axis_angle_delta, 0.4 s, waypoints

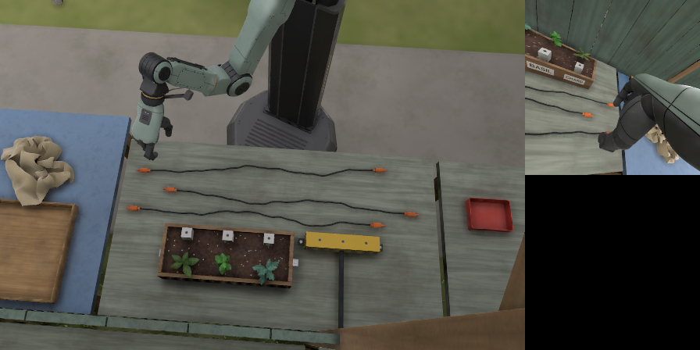R 573 -171 217, 0 4 -100, 100 5 0, 42, tips 20 12 147, 21 94 140, 8 52 90, -13 48 80. Base. Camera 925 370 1457, -31 -16 -94, -46 89 0

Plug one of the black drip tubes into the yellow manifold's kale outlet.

position: -3.7 11.6 -2.0; rotation: 0.73 0.21 0.65 4.4; gripper: 2.2; thumb: 0.2 1.5 -1.8; index: 0.3 -1.2 -0.9; middle: 0.0 0.0 0.0; ring: 0.0 0.0 0.0
base: 0.0 0.0 0.0
